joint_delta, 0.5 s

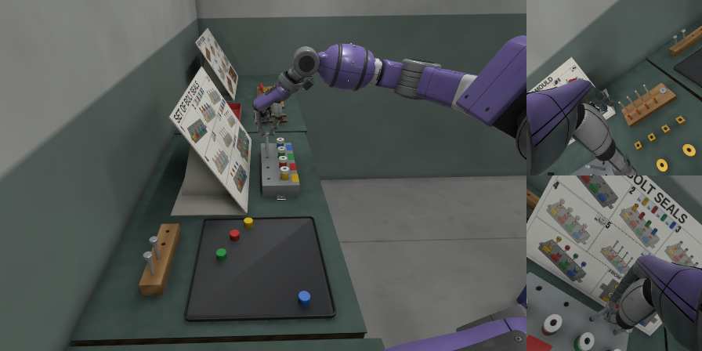R joints 59 82 -18 83 84 -61 -5, 517 -532 120, 0 0 -100, 100 1 0, 4, tips 15 33 124, 16 59 125, 7 45 62, -10 43 55. L joints 132 76 -74 137 78 -88 60, 430 238 232, 0 0 -100, -100 0 0, 96, tips 15 12 123, 21 -106 124, 4 -106 125, -13 -107 122. Torso joints 350. Base. Camera 528 326 516, 0 -84 -54, -100 1 -1

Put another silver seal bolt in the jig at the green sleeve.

R487500498499501515499496t501510497i502490497m500500500r500500500 B500500500
